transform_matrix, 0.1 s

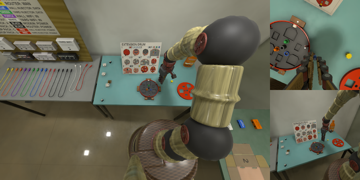R 494 -69 96, 0 -1 -100, 44 -90 2, 7. Base. Camera 39 186 860, 45 -4 -89, -8 -100 0
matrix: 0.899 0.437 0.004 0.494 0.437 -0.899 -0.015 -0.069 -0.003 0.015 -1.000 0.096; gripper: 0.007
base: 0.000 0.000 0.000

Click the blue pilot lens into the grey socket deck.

matrix: 0.784 0.620 -0.001 0.468 0.620 -0.784 -0.006 -0.018 -0.005 0.004 -1.000 0.090; gripper: 0.000
